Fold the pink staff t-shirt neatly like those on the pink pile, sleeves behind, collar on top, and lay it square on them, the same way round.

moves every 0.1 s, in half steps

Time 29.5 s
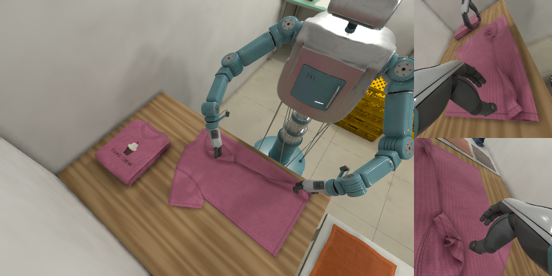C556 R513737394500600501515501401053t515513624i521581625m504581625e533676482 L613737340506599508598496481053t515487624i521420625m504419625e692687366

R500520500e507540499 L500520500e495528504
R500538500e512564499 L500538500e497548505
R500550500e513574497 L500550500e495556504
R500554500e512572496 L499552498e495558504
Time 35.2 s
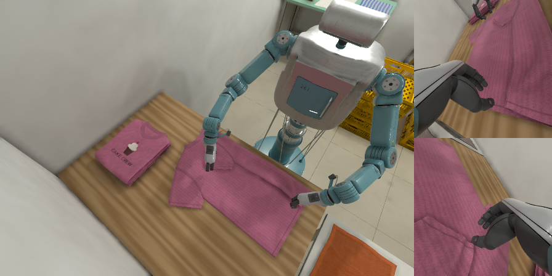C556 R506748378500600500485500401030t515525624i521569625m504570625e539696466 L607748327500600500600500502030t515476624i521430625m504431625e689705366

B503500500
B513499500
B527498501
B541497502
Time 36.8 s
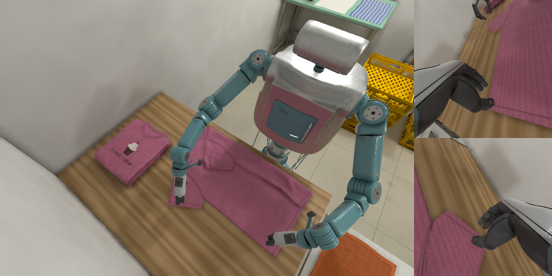C556 R473747338500600500486500401030t515525624i521569625m504570625e505695426 L574748289500600500600500503030t515476624i521430625m504431625e655705328

hold
hold
hold
hold
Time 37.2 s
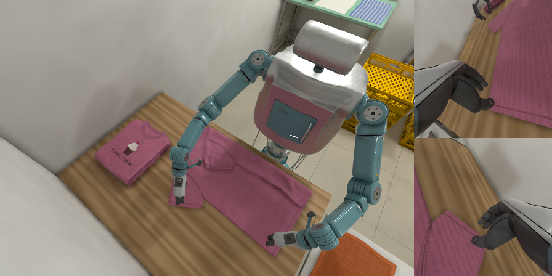C556 R473747338500600500486500401030t515525624i521569625m504570625e505695426 L574748289500600500600500503030t515476624i521430625m504431625e655705328

hold
R497500500500502500500 L500500500500496500500
R496500501500506500500 L502500499500490500500
R494500499500508500500 L500500497500484500500
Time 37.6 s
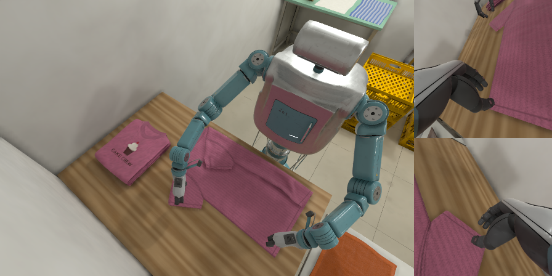C556 R472747338500600500483500401030t515525624i521569625m504570625e505695426 L574748288500600500600500508030t515476624i521430625m504431625e656706329

R492502499500510500500 L500502497500480500500
R489502499500514500500 L500504497500476500500
R487504500500516500500 L502504496500474500500
R487506500500516500500 L502504496500472500500
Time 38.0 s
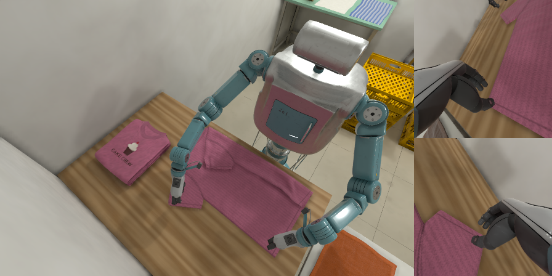C556 R469748338500600500473500404030t515525624i521569625m504570625e505695426 L574748287500600500597500526030t515476624i521430625m504431625e657707330

R488506501500516500500 L502506496500470500500
R490506500500518500500 L502508496498470501500
R489508499498518501500 L502508496498472501500
R489512499498516501500 L501510494500472500500
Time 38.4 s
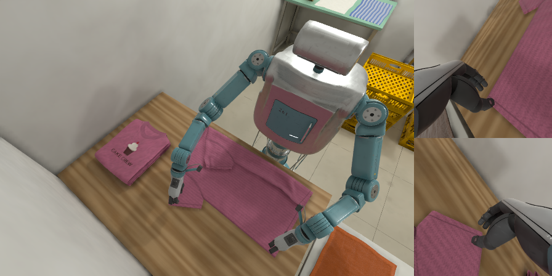C556 R467750338500600500461500408030t515525624i521569625m504570625e506696425 L575750286500600500589500546030t515476624i521430625m504431625e658710333

R490512500500516500500 L501510494500470500500
R492512499500516500500 L502512496500470500500
R492514499500516500500 L500514497500472500500
R492516499500516500500 L499516496499472498500
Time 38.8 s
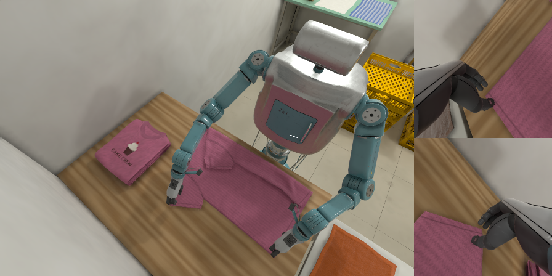C556 R465753338500600500451500413030t515525624i521569625m504570625e507697424 L575753286500600500577500564030t515476624i521430625m504431625e657713336

R492520499500516500500 L502520496499472498500
R492526499500516500500 L502528496500474500500
R494532499500516500500 L500532497500478500500
R497530500501512502500 L500530497500482500500
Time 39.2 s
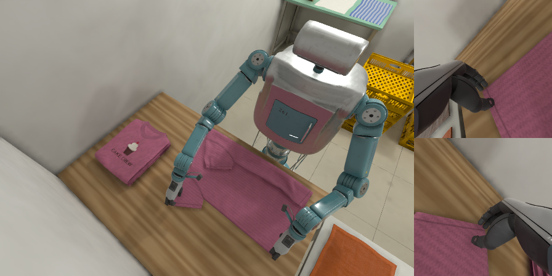C556 R464758338500600500441500419030t515525624i521569625m504570625e509697421 L575758285500600500564500577030t515476624i521430625m504431625e654716339

R497522500501508502500 L500522497498488501500
R499512498 L500512500
L500504500499498498500
hold
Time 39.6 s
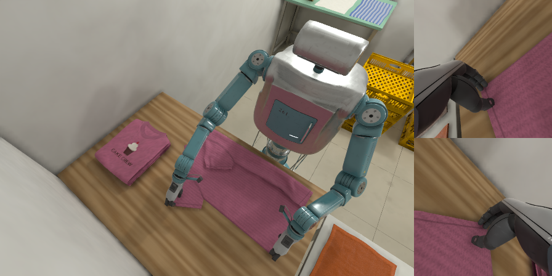C556 R463761337500600500439500421030t515525624i521569625m504570625e511697419 L575761285500600500561500579030t515476624i521430625m504431625e653717341

L500500500500500500500
L500500500
R501502502 L500502500
R500506500 L500506500
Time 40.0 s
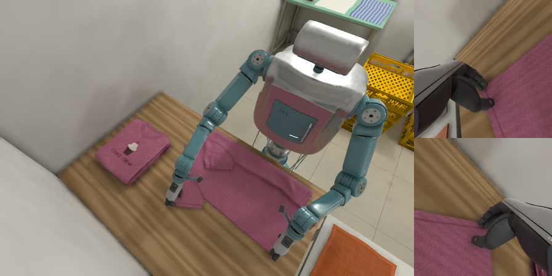C556 R464761338500600500439500421030t515525624i521569625m504570625e511697420 L575761285500600500561500579030t515476624i521430625m504431625e653717341

R498508501 L500508500
R500508500 L500510500
R500510500 L500510500
R500510500 L500510500
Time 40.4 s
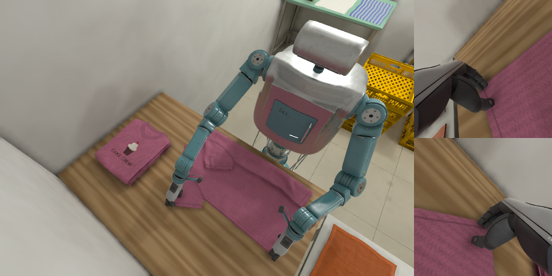C556 R463763338500600500439500421030t515525624i521569625m504569625e511697419 L575763284500600500561500579030t515476624i521430625m504431625e653717341

R500508500 L500508500
R500500500 L500500500
Lt500499501m500499501
R500502500 Li501500500
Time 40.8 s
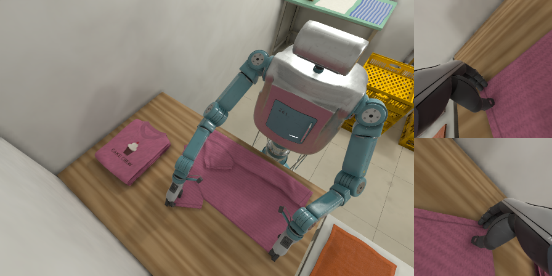C556 R463763337500600500439500421030t515524624i521569625m504569625e511697419 L575763284500600500561500579030t515476624i521430625m504431625e653717341

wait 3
Lm499499500
L500504500
R501504502 L500506500t500500499
R501506502
